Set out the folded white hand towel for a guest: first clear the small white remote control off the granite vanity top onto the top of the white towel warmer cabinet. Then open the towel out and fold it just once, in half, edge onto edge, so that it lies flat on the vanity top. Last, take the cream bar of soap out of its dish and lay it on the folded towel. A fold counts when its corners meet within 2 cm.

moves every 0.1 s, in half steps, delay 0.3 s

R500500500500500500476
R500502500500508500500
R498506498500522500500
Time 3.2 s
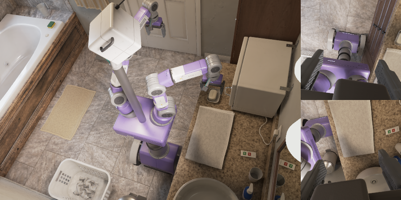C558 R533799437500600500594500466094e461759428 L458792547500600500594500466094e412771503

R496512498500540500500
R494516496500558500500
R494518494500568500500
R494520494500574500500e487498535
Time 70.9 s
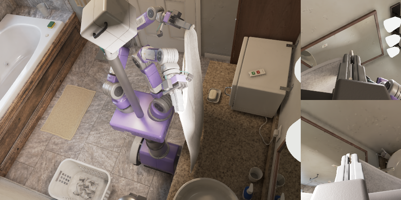C558 R492711362514527405426567508004e448744461 L511711470572489431452420463005e414767522

hold
hold
hold
hold
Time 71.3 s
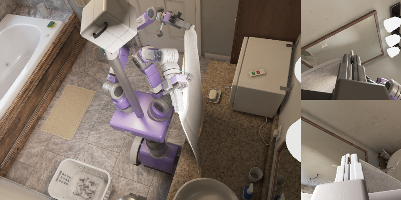C558 R492711362514527405426567508004e448744461 L511711470572489431452420463005e414767522

hold
hold
hold
hold
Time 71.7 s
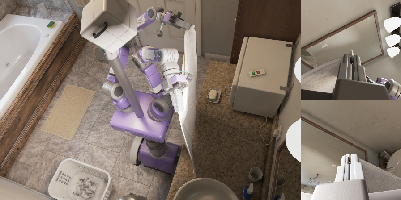C558 R492711362514527405426567508004e448744461 L511711470572489431452420463005e414767522

hold
hold
hold
hold
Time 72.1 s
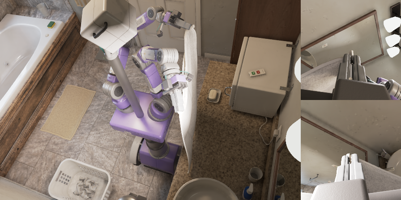C558 R492711362514527405426567508004e448744461 L511711470572489431452420463005e414767522

hold
hold
hold
hold
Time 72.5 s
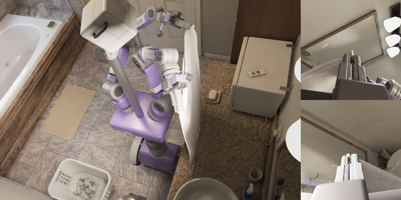C558 R492711362514527405426567508004e448744461 L511711470572489431452420463005e414767522

hold
hold
hold
hold
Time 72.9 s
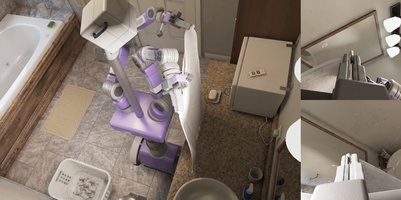C558 R492711362514527405426567508004e448744461 L511711470572489431452420463005e414767522

hold
hold
hold
hold
